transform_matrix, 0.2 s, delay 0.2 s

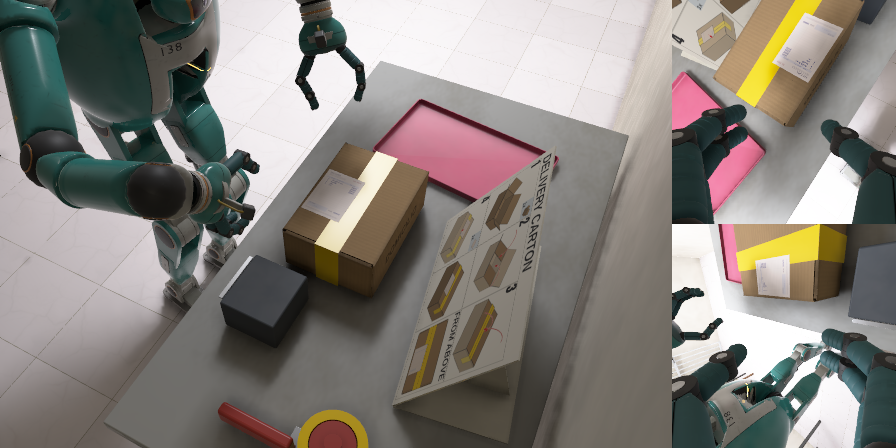R 531 -255 253, -11 69 -71, 13 -70 -70, 69, tips 0 -44 145, 12 43 146, -12 43 147. L 480 62 218, 47 -26 -84, -75 -62 -22, 69, tips 0 44 146, 12 -43 147, -12 -43 147. Base. Camera 1045 -704 993, -38 51 -77, 81 59 0
right matrix: 0.986 0.126 -0.106 0.531 0.164 -0.703 0.692 -0.255 0.013 -0.700 -0.714 0.253; gripper: 0.069; thumb: 0.000 -0.044 0.145; index: 0.012 0.043 0.146; middle: -0.012 0.043 0.147
left matrix: 0.465 -0.752 0.467 0.480 -0.740 -0.620 -0.262 0.062 0.486 -0.224 -0.845 0.218; gripper: 0.069; thumb: 0.000 0.044 0.146; index: 0.012 -0.043 0.147; middle: -0.012 -0.043 0.147
base: 0.000 0.000 0.000

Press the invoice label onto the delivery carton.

right matrix: 0.986 0.125 -0.107 0.531 0.164 -0.703 0.692 -0.255 0.011 -0.700 -0.714 0.252; gripper: 0.070; index: 0.012 0.042 0.146; middle: -0.012 0.042 0.147
left matrix: 0.468 -0.754 0.461 0.456 -0.741 -0.619 -0.259 0.104 0.481 -0.221 -0.849 0.226; gripper: 0.070
